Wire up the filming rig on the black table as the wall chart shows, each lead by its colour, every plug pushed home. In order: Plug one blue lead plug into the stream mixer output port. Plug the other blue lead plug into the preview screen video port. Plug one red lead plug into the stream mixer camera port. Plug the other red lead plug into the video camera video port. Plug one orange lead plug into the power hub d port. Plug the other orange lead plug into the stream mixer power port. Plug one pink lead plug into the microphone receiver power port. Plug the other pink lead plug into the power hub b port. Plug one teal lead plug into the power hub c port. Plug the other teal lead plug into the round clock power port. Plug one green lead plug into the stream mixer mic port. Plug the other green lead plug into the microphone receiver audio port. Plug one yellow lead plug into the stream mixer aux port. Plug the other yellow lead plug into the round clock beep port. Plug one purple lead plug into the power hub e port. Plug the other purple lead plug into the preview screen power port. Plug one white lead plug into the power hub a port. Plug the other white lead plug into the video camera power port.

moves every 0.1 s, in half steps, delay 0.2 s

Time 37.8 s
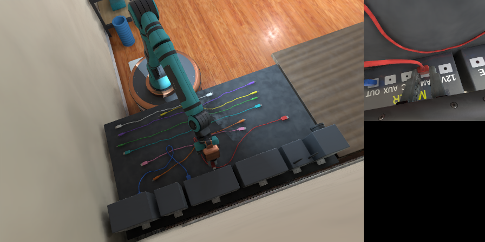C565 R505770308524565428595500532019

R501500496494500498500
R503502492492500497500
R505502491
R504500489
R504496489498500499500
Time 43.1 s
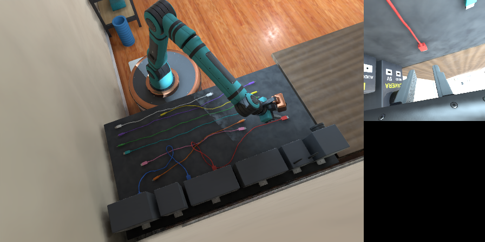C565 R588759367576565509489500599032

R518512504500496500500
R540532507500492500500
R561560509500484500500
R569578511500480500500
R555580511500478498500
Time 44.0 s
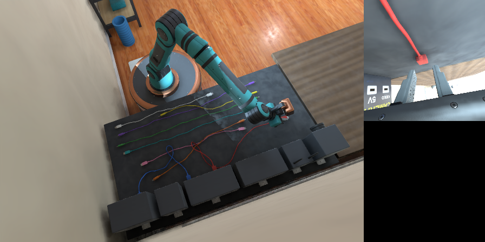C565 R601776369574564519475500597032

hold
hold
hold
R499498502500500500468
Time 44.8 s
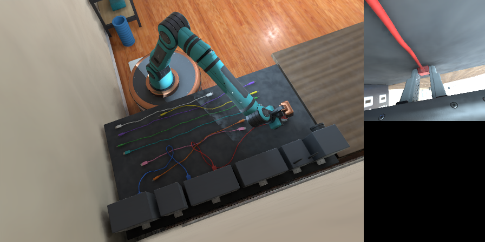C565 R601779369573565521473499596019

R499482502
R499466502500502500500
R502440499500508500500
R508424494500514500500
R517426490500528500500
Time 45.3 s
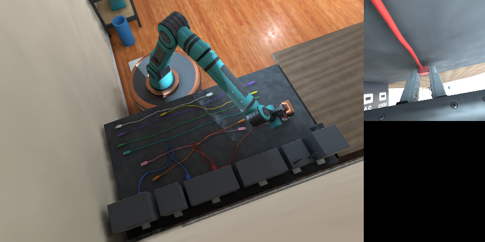C565 R601775369574565520474499597019

R526444486498538500500
R532466484498546500500
R533480484498550498500
R529490484498552498500
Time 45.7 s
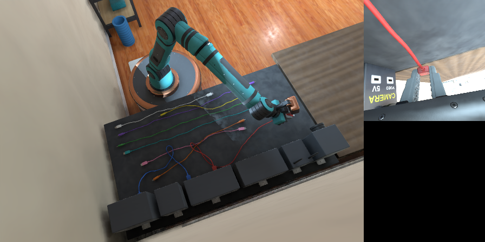C565 R605765367576565506492499600019

R528496486498552500500
R527498486498552500500
R527498488498550500500
R524498489498548500500
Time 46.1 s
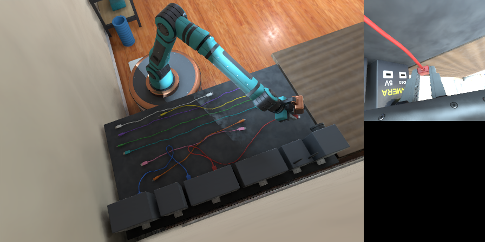C565 R610765364574565484521499598019

R522496491498544501500
R521496492500542500500
R519496494499540498500
R519496493499540498500
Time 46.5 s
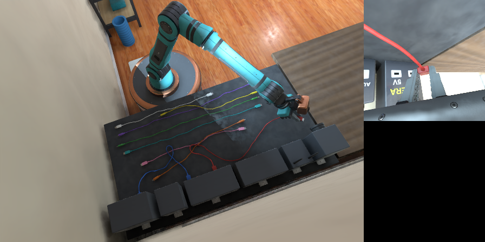C565 R614765362567565465546500589019

R519496493497542499500
R521496491498544501500
R521496492500546500500
R521494487499548498500
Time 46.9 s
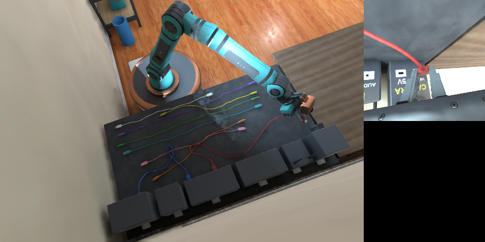C565 R618765361558565451565500576019

R523498486499550499500
R524504479497550500500
R528512471497548500500
R528518461497546501500
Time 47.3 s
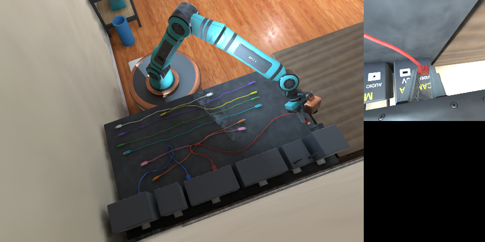C565 R622765358542565437583500555019

R524520463498536499500
R519516469500526500500
R510510480500516500500
hold
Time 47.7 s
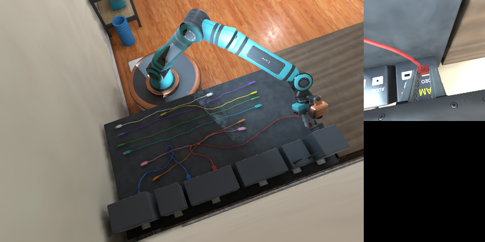C565 R626769352527565429594500535019

R501500498
hold
hold
hold
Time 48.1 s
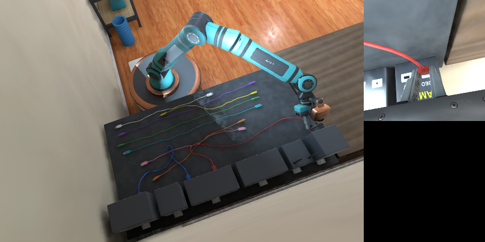C565 R627770351524565428595500532019

E503500
E521500
E551500
E583500
E600500
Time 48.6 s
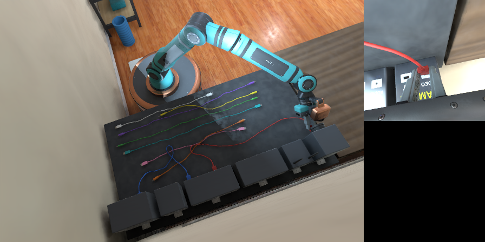C565 R627770351524565428595500532019

E595500
E568500
hold
hold
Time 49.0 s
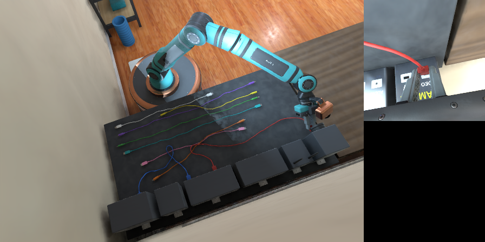C565 R627770351524565428595500532019

hold
hold
hold
hold
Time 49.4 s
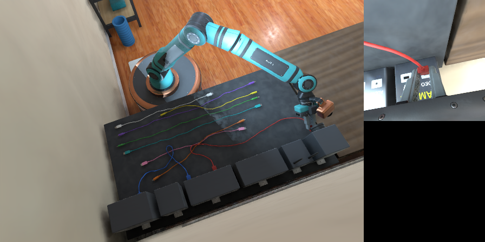C565 R627770351524565428595500532019

hold
R500496497
R502498494
R504498490
R504498490
R504496490
R502496489
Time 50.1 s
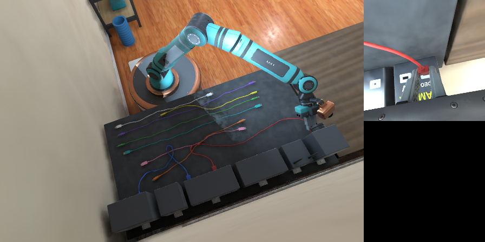C565 R628770349524565428595500532019

R502496489
R502496489
R504496490
R504496490
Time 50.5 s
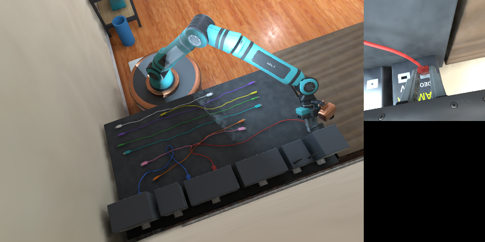C565 R629770347524565428595500532019

R502496489
R503496487
R504496483
R506496481
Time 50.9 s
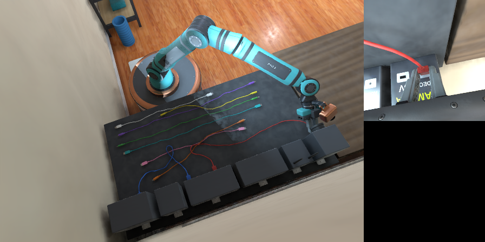C565 R629770346524566428595500532019

R506496481
hold
R499496502498500499500
hold
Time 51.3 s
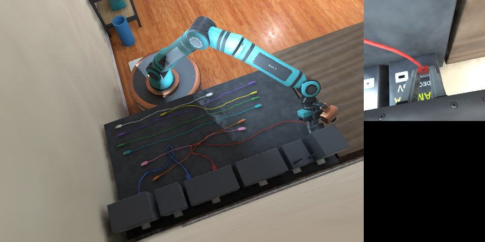C565 R630770345523566429595501532019

hold
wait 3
R499496502
hold
hold
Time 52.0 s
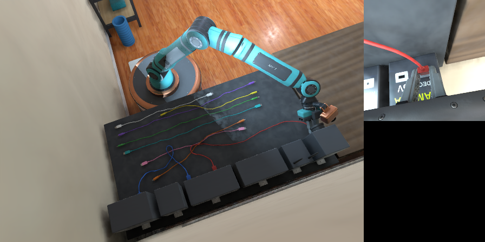C565 R630770345524566428595500532019

hold
R499496502500500500510
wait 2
R497496503
R497494503
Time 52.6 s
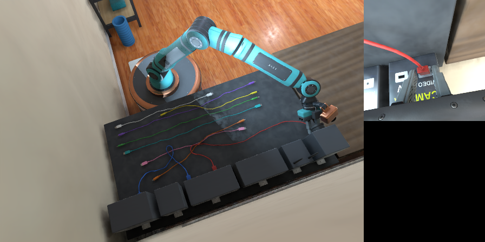C565 R630770345524566428595500532029

R495478512498500499500
R490460521498498499500
R476444524498494499500
R460440521498486499500
R433448518499476499500
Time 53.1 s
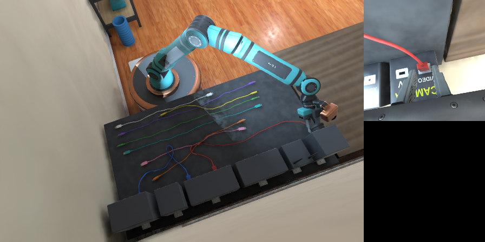C565 R629766347525565428594500533029

R410458518500464500500
R391474521500458500500
R384484524500454500500
R383494523500454500500
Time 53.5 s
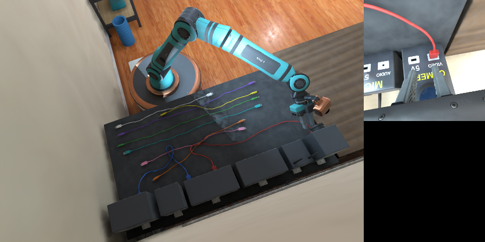C565 R616759350537565433587500548029

R386496525500456500500
R394496521502460499500
R404496519502464499500
R414496518502466499500
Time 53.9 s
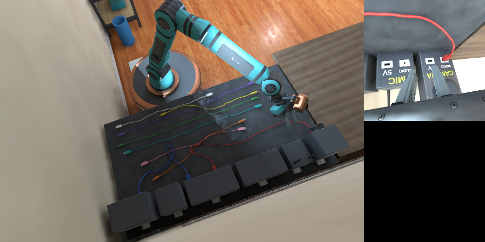C565 R597758354553564445572500569029

R417498519500468500500
R418496518500468500500
R418498518500468500500
R410496521500464500500
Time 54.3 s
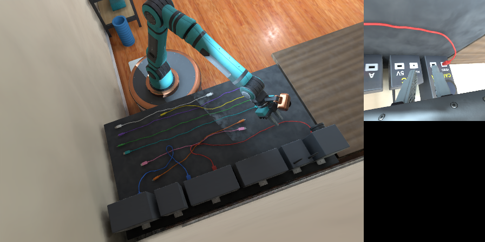C565 R583759356562564456558500581029

R401496524500460500500
R389494527500456500500
R382494529500454500500
R378496527500452500500
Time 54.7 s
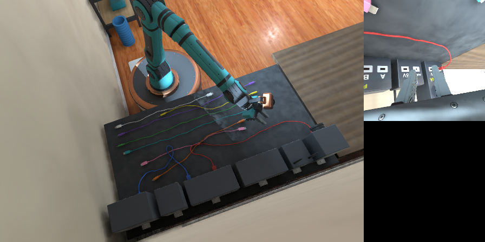C565 R567758359570565470540500592029

R376498529500452500500
R380500527502454500500
R389500525502458500500
R411500522502466501500
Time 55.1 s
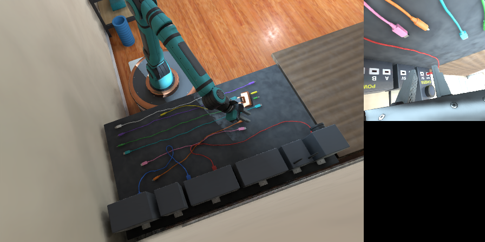C565 R547758364576564489514500599029

R436500515499476502500
R461498511499484502500
hold
hold
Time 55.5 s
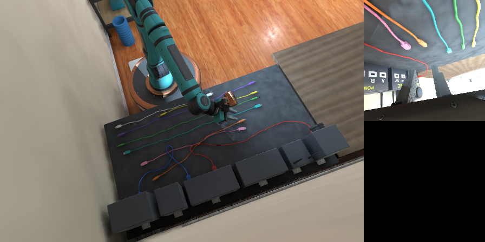C565 R535758367577564502497500600029

R497498503502500501500
hold
hold
E496500
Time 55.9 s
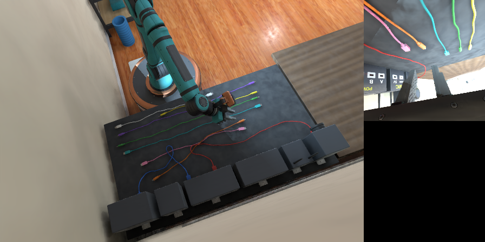C565 R534759367577564503496500600029

E478500
E448500
E417500
E400500
